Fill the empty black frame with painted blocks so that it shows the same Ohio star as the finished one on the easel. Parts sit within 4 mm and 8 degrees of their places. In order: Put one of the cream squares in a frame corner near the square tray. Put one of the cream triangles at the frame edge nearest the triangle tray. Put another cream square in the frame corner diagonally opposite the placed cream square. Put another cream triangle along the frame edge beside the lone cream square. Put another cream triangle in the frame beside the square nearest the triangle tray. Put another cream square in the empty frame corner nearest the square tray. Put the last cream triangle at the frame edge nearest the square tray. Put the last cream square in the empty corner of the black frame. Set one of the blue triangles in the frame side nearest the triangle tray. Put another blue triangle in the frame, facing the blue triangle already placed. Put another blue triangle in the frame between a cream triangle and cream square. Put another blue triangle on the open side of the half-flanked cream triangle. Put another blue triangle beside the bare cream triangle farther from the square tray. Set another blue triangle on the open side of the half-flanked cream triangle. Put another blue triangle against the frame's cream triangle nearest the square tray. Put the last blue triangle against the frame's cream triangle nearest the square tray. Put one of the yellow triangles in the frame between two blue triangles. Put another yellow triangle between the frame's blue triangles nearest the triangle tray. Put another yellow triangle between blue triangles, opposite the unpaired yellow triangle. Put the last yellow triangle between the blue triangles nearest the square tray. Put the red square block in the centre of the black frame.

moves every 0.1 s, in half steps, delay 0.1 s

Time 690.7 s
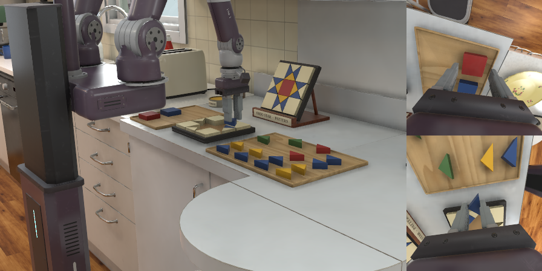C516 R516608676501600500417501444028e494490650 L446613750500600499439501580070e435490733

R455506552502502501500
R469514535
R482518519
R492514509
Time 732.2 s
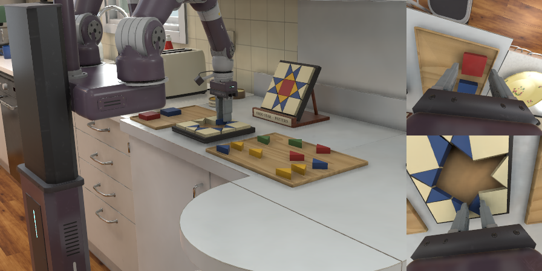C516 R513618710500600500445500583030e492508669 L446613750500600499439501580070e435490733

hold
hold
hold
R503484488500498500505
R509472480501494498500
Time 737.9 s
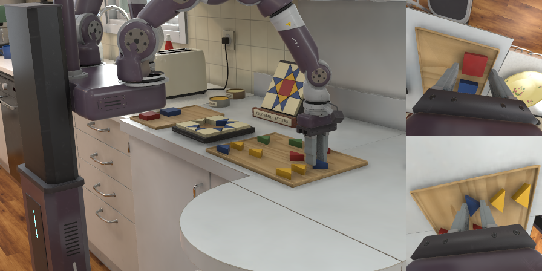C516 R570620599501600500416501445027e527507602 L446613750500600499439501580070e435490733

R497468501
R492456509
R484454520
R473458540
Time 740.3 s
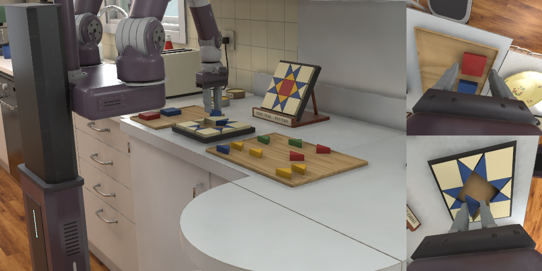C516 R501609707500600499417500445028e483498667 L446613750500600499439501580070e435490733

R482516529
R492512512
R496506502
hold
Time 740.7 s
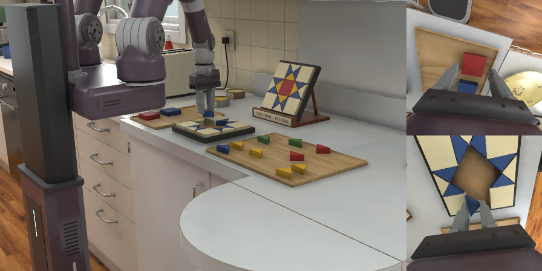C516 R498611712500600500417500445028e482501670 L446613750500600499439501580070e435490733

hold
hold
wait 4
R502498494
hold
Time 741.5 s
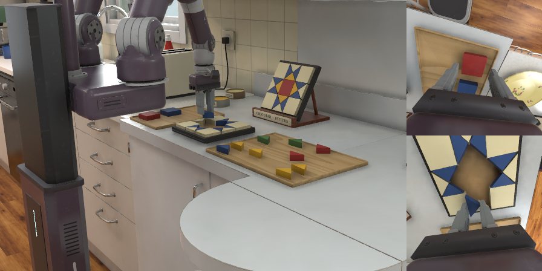C516 R498612712500600500417500445028e482501670 L446613750500600499439501580070e435490733

hold
hold
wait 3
R499506497
R501514498500502500500
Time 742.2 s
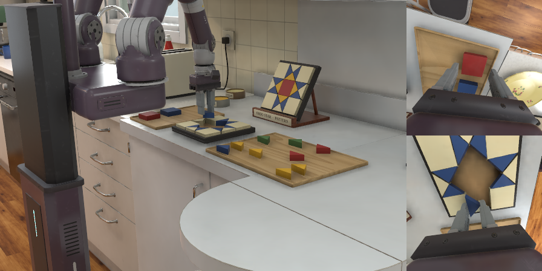C516 R498612712500600500417500445027e483501670 L446613750501600499439501580070e435490733

R501522498
R501522498
R500518500
R499508504
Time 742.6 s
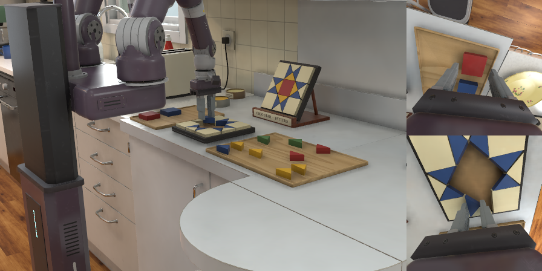C516 R498617712500600500416500445028e483505671 L446613750500600499439501580070e435490733

R498504506
R499502502500500500510
R498498499500500500508
R499498497
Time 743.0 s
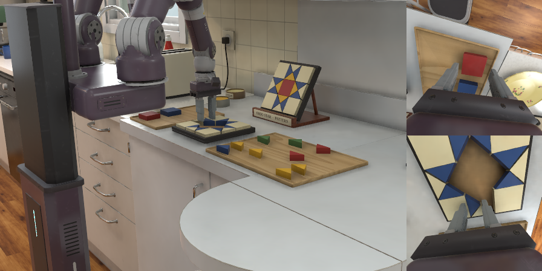C516 R498618713500600500416500445036e483506672 L446613750501600499439501580070e435490733

hold
hold
hold
R502484487501500498505
R504470473
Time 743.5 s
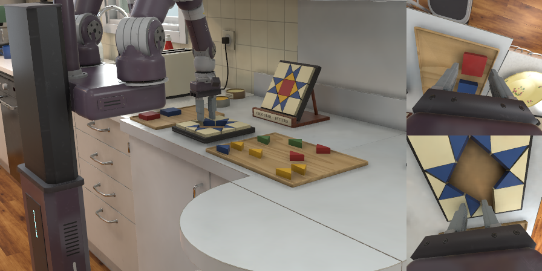C516 R498617713500600500416500445041e483505671 L446613750500600499439501580070e435490733

R507466451500498500500
R511468430
R517474405500498500500
R520482385500498500500
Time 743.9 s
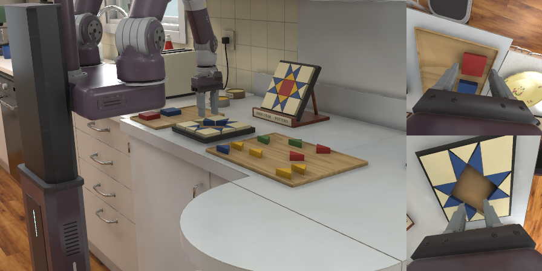C516 R501610699500600501417501444041e485495663 L446613750501600499439501580070e435490733

R521490374
R522496372497496501500
R522498372
R521500374498496499500
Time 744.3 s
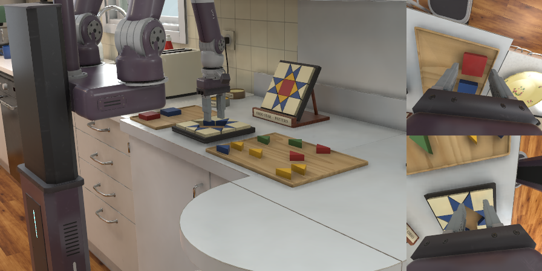C516 R506609673500600501418500443041e490488650 L446613750501600499439501580070e435490733

R519500373
R520500375498498499500
R517506393498498499500
R514514415
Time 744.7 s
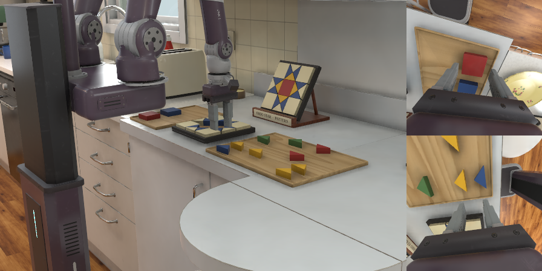C516 R510610649501600501419501441041e496485637 L446613750501600499439501580070e435490733

R508518442
R505518465
R502512482500498500500
R500506493
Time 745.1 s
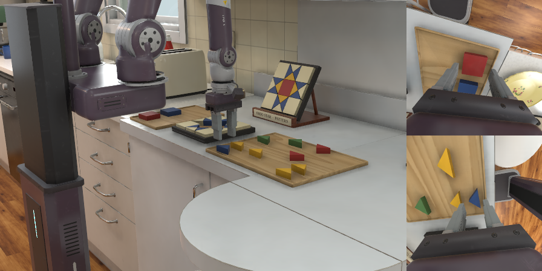C516 R512614640501600500420501441041e501487633 L446613750500600499439501580070e435490733

R501500498500500500500e495504497 Le502500501
hold
hold
hold
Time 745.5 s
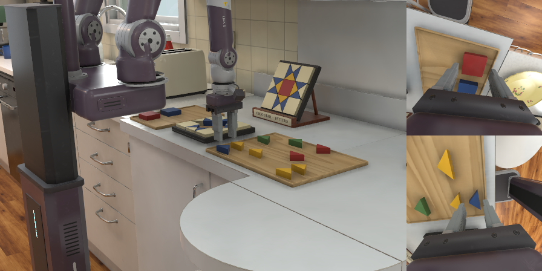C516 R512614640501600500420501441041e500488633 L446613750500600499439501580070e435490734

hold
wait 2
R497500498
hold
hold
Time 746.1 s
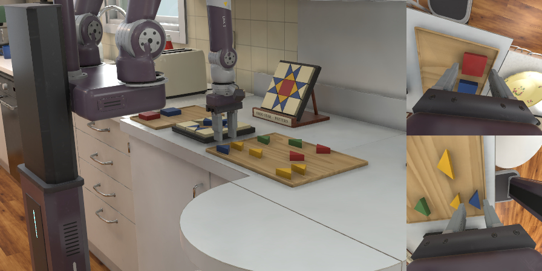C516 R512614640501600500420501441041e500488633 L446613750500600499439501580070e435490734

hold
R501512498
R501524498
R501526498500498500500
R499522497
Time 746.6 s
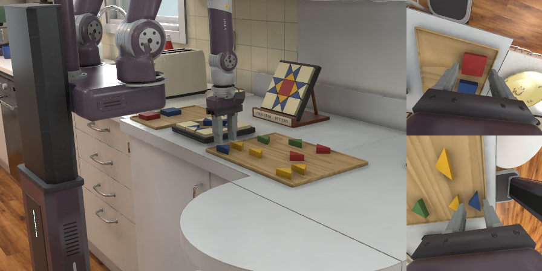C516 R512617640501600500420501440041e503492634 L446613750500600499439501580070e435490734

R498514499
R498508499
hold
hold
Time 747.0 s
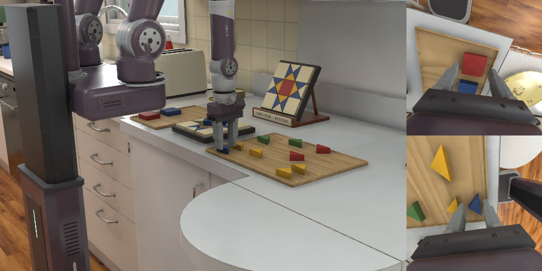C516 R512620640501600500420501440041e504494635 L446613750500600499439501580070e435490734

R498498499500500500484
hold
hold
hold
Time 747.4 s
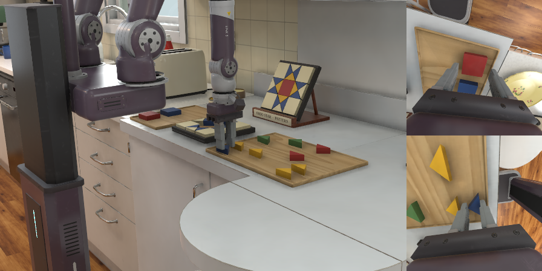C516 R512620640500600500420500440027e504494635 L446613750500600499439501580070e435490734

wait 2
R499486497e479492488 Le502500501
R500472500e468478483
R495458507e465466488
R492454519e466464496
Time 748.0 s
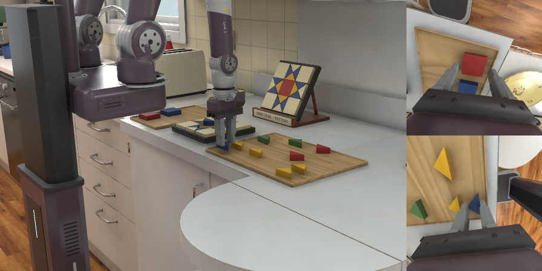C516 R512615641501600500420501440027e499490632 L446613750500600499439501580070e435489734

R488458538500502500500
R483468556
R477482579500502500500
R471494599
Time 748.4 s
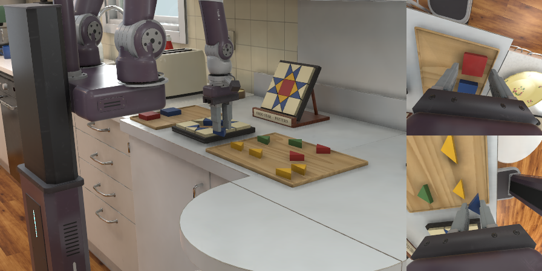C516 R509608652501600500419501441027e491485637 L446613750500600499439501580070e435489734

R467498616502502501500
R463500625502504501500
R461500628502504501500
R462500627
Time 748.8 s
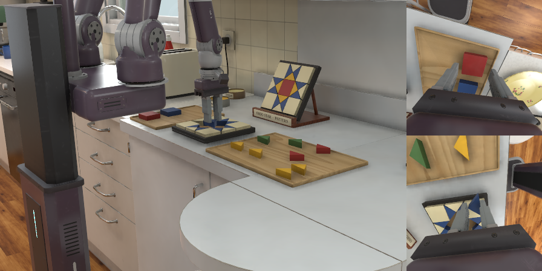C516 R501608678501600499418501443027e485489651 L446613750500600499439501580070e435489734

R464500620502502501500
R468500611502504501500
R472504590
R480508569
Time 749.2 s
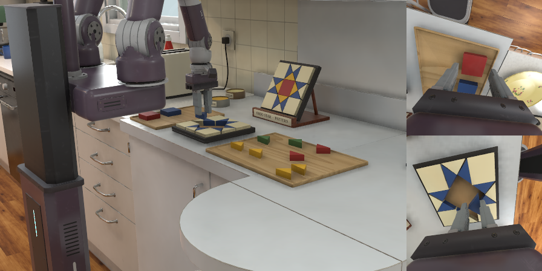C516 R494609701501600499417500444027e480495663 L446613750500600499439501580070e435489734

R486514546
R491516528
R497512512
R499506502
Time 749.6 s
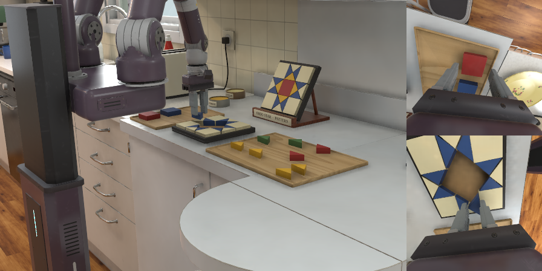C516 R492612708500600499417500444027e479500667 L446613750500600499439501580070e435489734

hold
hold
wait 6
R501498496
hold
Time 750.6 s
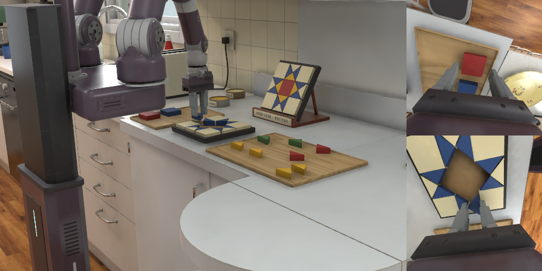C516 R492612708500600500417500444027e479500667 L446613750500600499439501580070e435489734

hold
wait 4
R501504498
R500512500500502500500
R498520499
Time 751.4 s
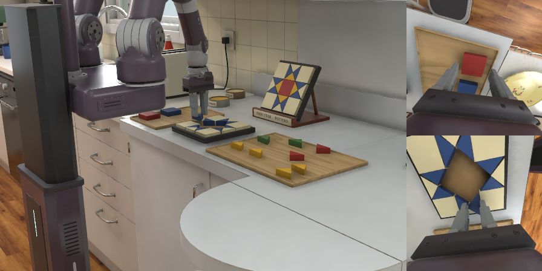C516 R492613709500600500417500445027e479501668 L446613750501600499439501580070e435489734

R499522497
R497518498
R496508499
R494504498
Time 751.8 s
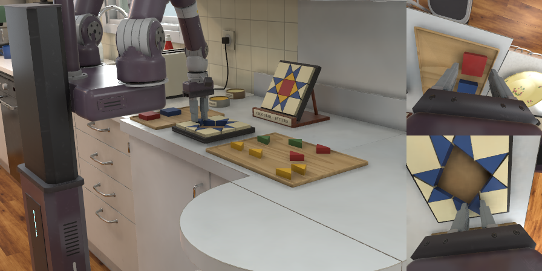C516 R492617709500600499416500445027e479504669 L446613750500600499439501580070e435489734

R497500498502500501508
hold
R499498497
hold
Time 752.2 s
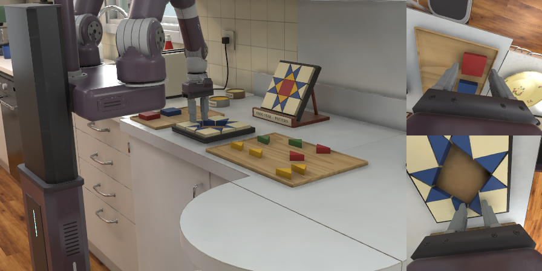C516 R492617709500600500416500445035e479504669 L446613750500600499439501580070e435489734

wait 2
R502486489500500500505
R509472480
R517464461
R527466443
